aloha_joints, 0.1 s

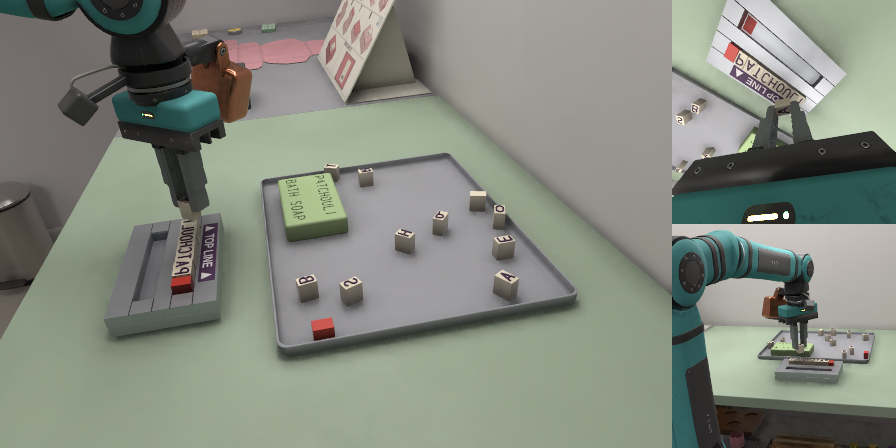R joints -4 -11 113 0 77 -60, 542 30 85, 1 0 -100, -89 45 -1, 19. Camera 769 -464 349, -10 85 -52, 99 7 -8
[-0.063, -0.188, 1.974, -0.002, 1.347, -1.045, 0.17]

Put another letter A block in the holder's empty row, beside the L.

[-0.072, -0.235, 2.017, -0.001, 1.361, -1.429, 0.00]
